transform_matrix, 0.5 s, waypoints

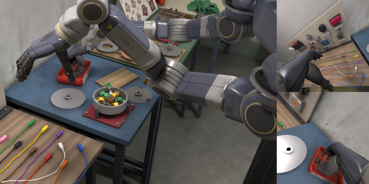R 644 -388 56, 0 0 -100, 100 -7 0, 18, tips 15 24 124, 15 70 126, 6 44 74, -10 41 65, -22 39 59. L 590 66 337, 0 0 -100, -100 0 0, 96, tips 15 12 123, 21 -106 124, 4 -106 125, -13 -107 122, -28 -104 102. Base. Camera 351 742 803, 1 -81 -58, -99 -8 9
right matrix: 0.075 0.997 0.002 0.644 0.997 -0.075 0.000 -0.388 0.000 0.002 -1.000 0.056; gripper: 0.018; thumb: 0.015 0.024 0.124; index: 0.015 0.070 0.126; middle: 0.006 0.044 0.074; ring: -0.010 0.041 0.065; little: -0.022 0.039 0.059
left matrix: -0.001 -1.000 -0.003 0.590 -1.000 0.001 0.002 0.066 -0.002 0.003 -1.000 0.337; gripper: 0.096; thumb: 0.015 0.012 0.123; index: 0.021 -0.106 0.124; middle: 0.004 -0.106 0.125; ring: -0.013 -0.107 0.122; little: -0.028 -0.104 0.102
base: 0.000 0.000 0.000

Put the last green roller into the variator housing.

right matrix: 0.506 0.863 -0.002 0.520 0.863 -0.506 0.005 -0.372 0.003 -0.004 -1.000 0.079; thumb: 0.016 0.024 0.124; ring: -0.010 0.040 0.066; little: -0.021 0.039 0.059
left matrix: -0.001 -1.000 -0.002 0.590 -1.000 0.001 0.001 0.066 -0.001 0.002 -1.000 0.337
